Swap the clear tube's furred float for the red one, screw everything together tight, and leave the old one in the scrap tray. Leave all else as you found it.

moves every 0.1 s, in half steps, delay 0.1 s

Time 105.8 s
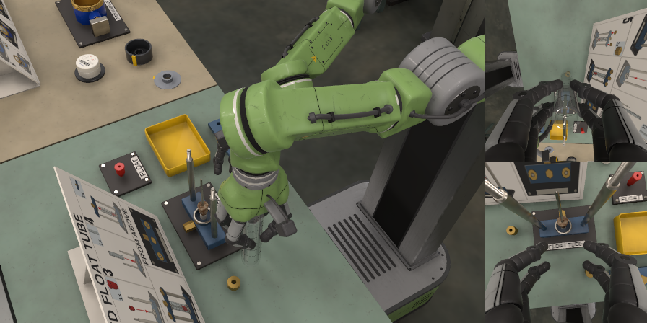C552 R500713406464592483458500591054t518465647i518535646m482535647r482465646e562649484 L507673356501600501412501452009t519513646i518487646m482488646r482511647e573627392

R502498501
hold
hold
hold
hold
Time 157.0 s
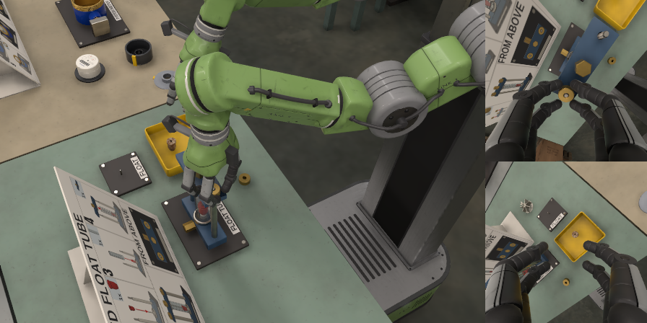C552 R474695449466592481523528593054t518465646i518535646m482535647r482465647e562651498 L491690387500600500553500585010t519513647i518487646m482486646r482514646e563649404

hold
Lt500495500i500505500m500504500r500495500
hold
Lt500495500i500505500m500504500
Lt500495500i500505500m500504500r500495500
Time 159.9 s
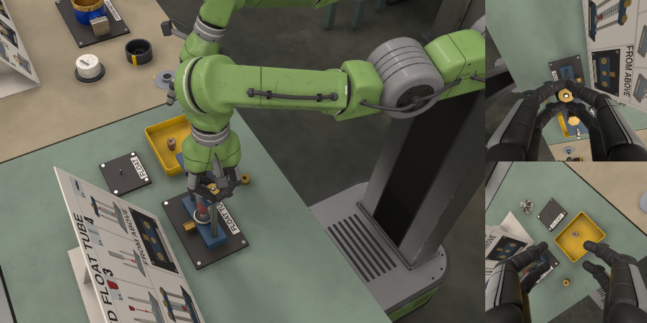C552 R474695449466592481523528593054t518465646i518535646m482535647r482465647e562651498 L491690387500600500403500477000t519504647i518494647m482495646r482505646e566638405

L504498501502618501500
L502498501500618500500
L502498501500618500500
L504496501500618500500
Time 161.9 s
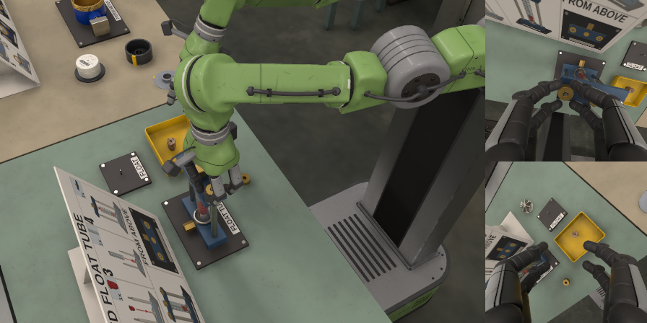C552 R474695449466592481523528593054t518465646i518535646m482535647r482465647e562651498 L491689387500600500428500569011t518513646i518486646m482487646r482513646e566633404

L503498500500382500500
L502498501500382500500
L503500502498382499500
L502498501498382499500
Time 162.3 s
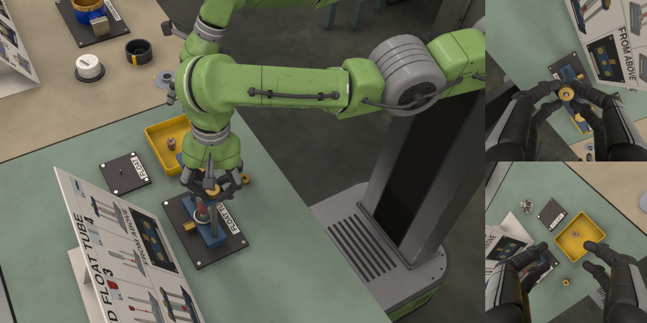C552 R474695449466592481523528593054t518465646i518535646m482535647r482465647e562651497 L491689387500600500400500503011t518513646i518486646m482486647r482514647e566637404

L503498500500382500500
L503498500500382500500
L503500500500382500500
L502498501500382500500
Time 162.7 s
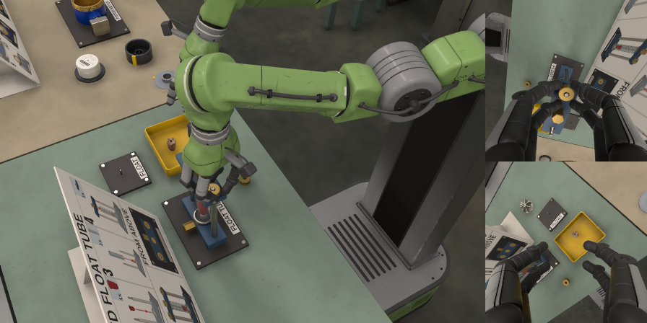C552 R474695449466592481523528593054t518465646i518535646m482535647r482465647e562651498 L491689387500600500438500421011t518513646i518486646m482486647r482514647e565640404

L502498501500382500500
L503498500500382500500
L504500501500382500500
L503498500500382500500
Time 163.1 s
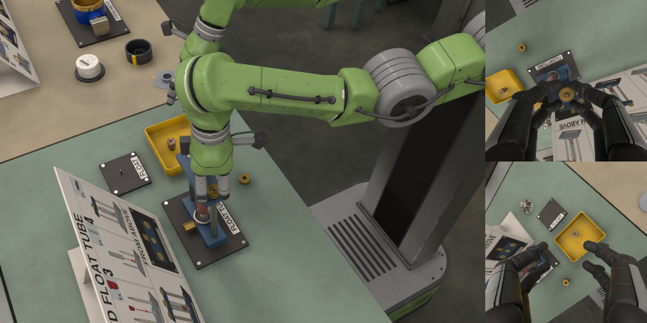C552 R474695449466592481523528593054t518465646i518535646m482535647r482465647e562651498 L491689387500600500507500400011t518513646i518486646m482486647r482514647e565643404

L502498501500382500500
L503498500500382500500
L504498501500382500500
L504500501500382500500
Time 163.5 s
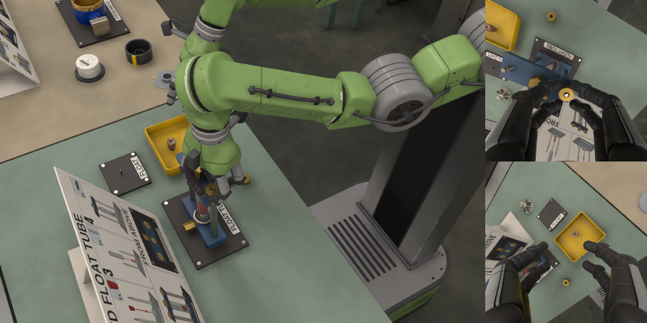C552 R474695449466592481523528593054t518465646i518535646m482535647r482465647e562651498 L491689387500600500585500447011t518513646i518486646m482486647r482514647e564646404

L502498501500382500500
L502498501500382500500
L503500500500382500500
L503502500500380500500
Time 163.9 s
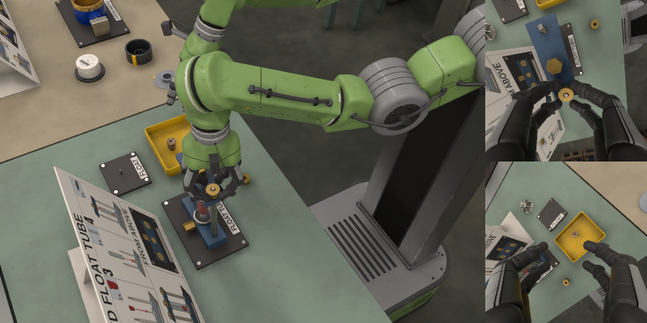C552 R474695449466592481523528593054t518465646i518535646m482535647r482465647e562651498 L491689387500600500596500527011t518513646i518486646m482486647r482514647e563648404

L503502500500382500500
L503500500500408500500
L504498501500452500500
hold
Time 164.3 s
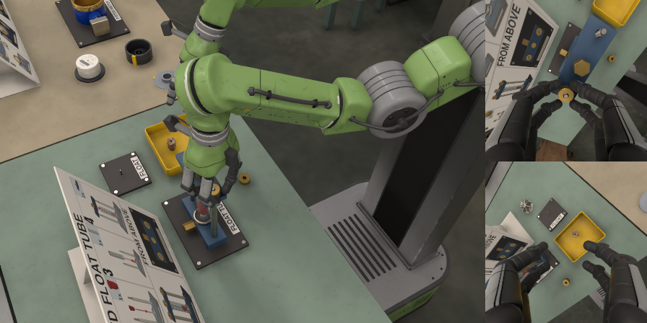C552 R474695449466592481523528593054t518465646i518535646m482535647r482465647e562651498 L491690387500600500555500584011t518513646i518486646m482486647r482514647e563649404

L503500502499498502500
hold
L503498500500500500500
Lt500495500i500505500m500505500r500495500
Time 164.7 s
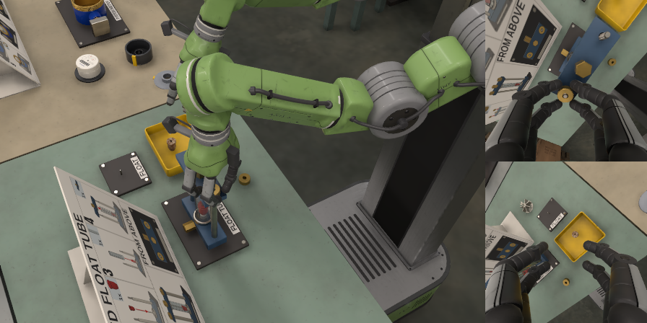C552 R474695449466592481523528593054t518465646i518535646m482535647r482465647e562651498 L491690387500600500552500585011t518513646i518486646m482486647r482514647e563650404

L503498500
Lt500495500i500505500m500505500r500495500
Lt500495500i500505500m500505500r500494500
L502498501500504500500i500505500m500505500
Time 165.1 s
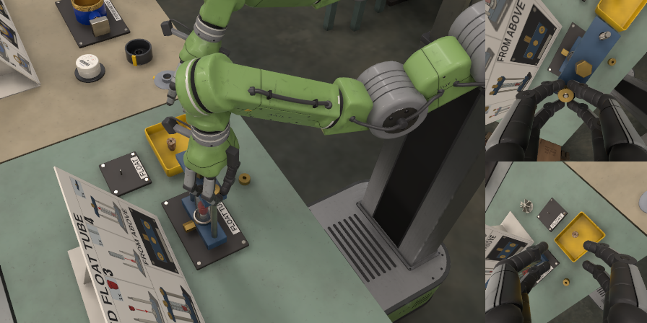C552 R474695449466592481523528593054t518465646i518535646m482535647r482465647e562651498 L491690387500600500552500585001t518508647i518491647m482491647r482509647e563650404

L502498501500512500500t500499499i500502499m500502499r500498499
L502498501500538500500t500493497i500510496m500511495r500490495
L503500500500578500500t500489495i500516493m500516492r500484492
L503498500500608500500i500515493
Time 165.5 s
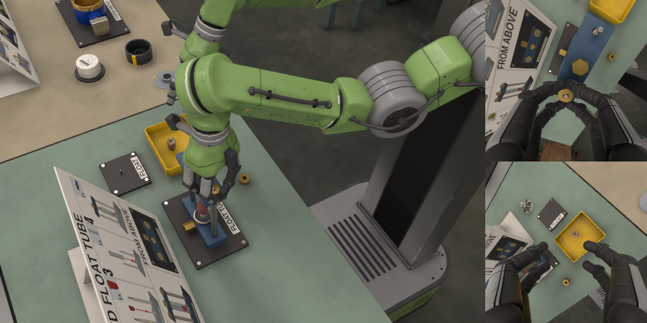C552 R474695449466592481523528593054t518465646i518535646m482535647r482465647e562651498 L491690387500600500567500574000t518505646i518493646m482494646r482506646e563649404

L502498501500616500500i500515493m500515493r500484493
L502498501500618500500t500489494i500517491m500517491r500482491
L502498501502618501500t500487493i500519490m500519490r500480490
L502498501502618501500i500520489r500480489e503484500
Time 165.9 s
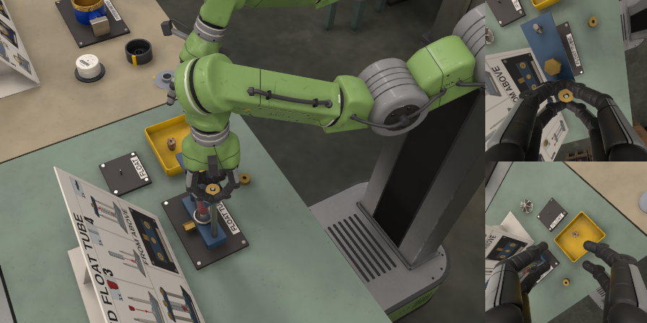C552 R474695449466592481523528593054t518465646i518535646m482535647r482465647e562651498 L491690387500600500600500501000t519505646i518494646m482495646r482506646e563648404

L503498502500618500500m500519490
L503498502500618500500
L502498501500620500500
L502498501500620500500
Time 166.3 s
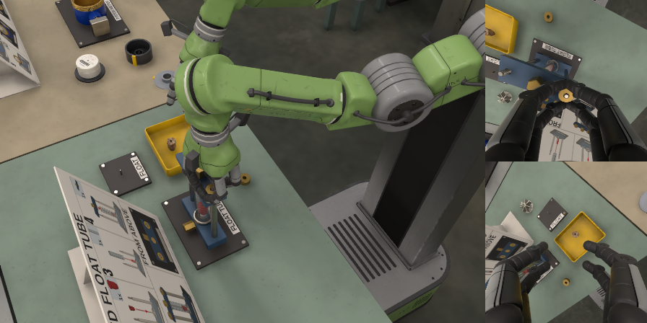C552 R474695449466592481523528593054t518465646i518535646m482535647r482465647e562651498 L491690387500600500576500434000t519505646i518494646m482495646r482506646e564646404

L503498502500618500500
L504498501500618500500
L503498500500618500500
L502498501502618501500
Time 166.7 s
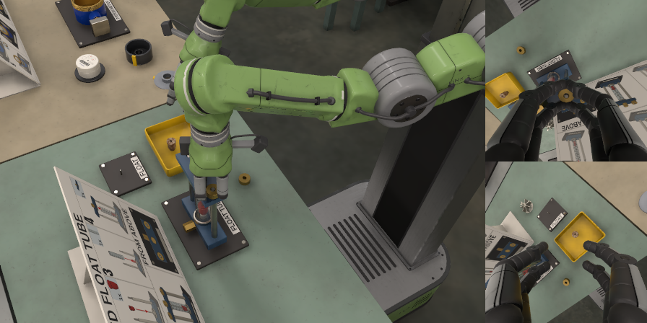C552 R474695449466592481523528593054t518465646i518535646m482535647r482465647e562651498 L491690387500600500491500400000t519505646i518494646m482495646r482506646e565643404

L502496501502618501500
L503498500499618502500
L502498501499618502500
L502498501500620500500
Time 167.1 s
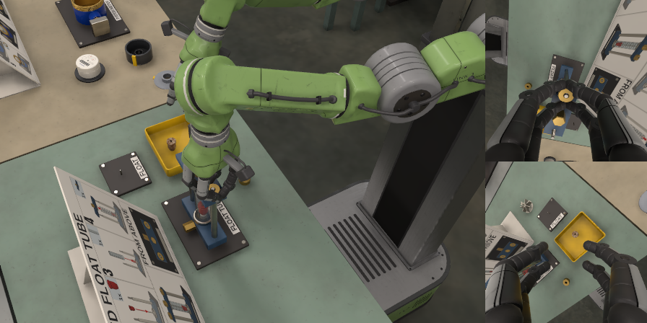C552 R474695449466592481523528593054t518465646i518535646m482535647r482465647e562651498 L491690387500600500420500440000t519504646i518494646m482495646r482505646e565641404

L502498501500618500500
L502498501500618500500
L502498501500618500500
L502498501502618501500
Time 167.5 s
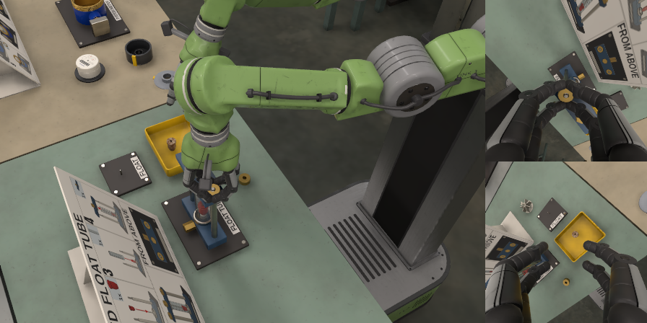C552 R474695449466592481523528593054t518465646i518535646m482535647r482465647e562651497 L491690387501600500402501519000t519504646i518494646m482495646r482505646e565637404

L503498500502618501500e503476500
L502498501500620500500
L502498501500620500500
L502498501502618501500
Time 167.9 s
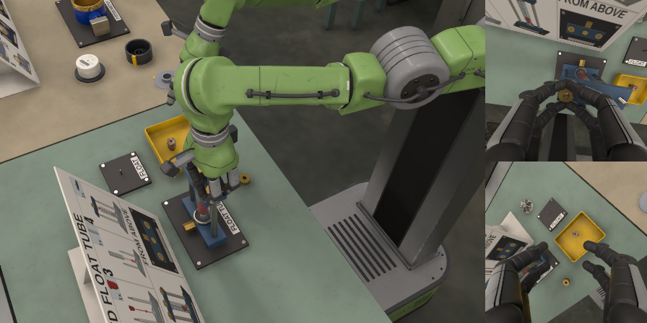C552 R474695449466592481523528593054t518465646i518535646m482535647r482465647e562651497 L491691387501600500449501586000t519504646i518494646m482495646r482505646e566633405

L503498500502618501500
L502498501500594500500
L502498501500550500500
hold
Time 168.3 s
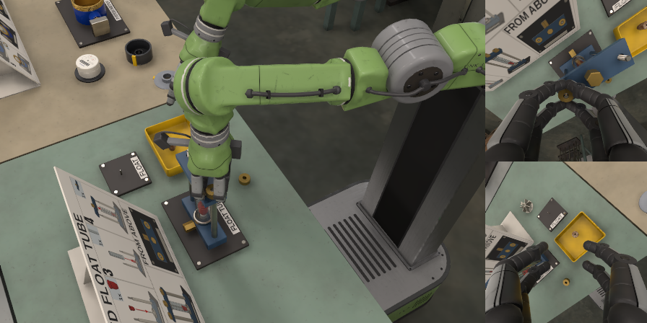C552 R474695449466592481523528593054t518465646i518535646m482535647r482465647e562651497 L491691387501600500518500598000t519504646i518494646m482495646r482505646e566630405

hold
Lt499489495i500517492m500516492r500483492
L502498501499494502500t499491496i500515493m500514493r500485493
L502498501499488502500t500498498i500506496m500505496r500494496
